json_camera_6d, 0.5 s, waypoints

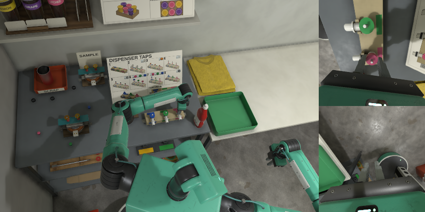R 596 302 1399, -10 52 85, 2 85 -52, 17. L 123 25 1625, -10 52 85, 3 -85 52, 33. Base. Camera 1453, 10 -52 -85
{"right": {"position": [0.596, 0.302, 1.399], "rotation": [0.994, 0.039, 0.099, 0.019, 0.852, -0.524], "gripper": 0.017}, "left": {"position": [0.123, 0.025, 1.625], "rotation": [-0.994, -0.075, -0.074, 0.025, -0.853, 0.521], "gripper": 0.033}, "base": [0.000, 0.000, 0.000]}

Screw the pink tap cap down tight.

{"right": {"position": [0.595, 0.302, 1.399], "rotation": [0.994, 0.038, 0.098, 0.019, 0.852, -0.523], "gripper": 0.017}, "left": {"position": [0.122, 0.027, 1.627], "rotation": [-0.844, -0.495, 0.209, 0.529, -0.698, 0.483], "gripper": 0.029}, "base": [0.000, 0.000, 0.000]}
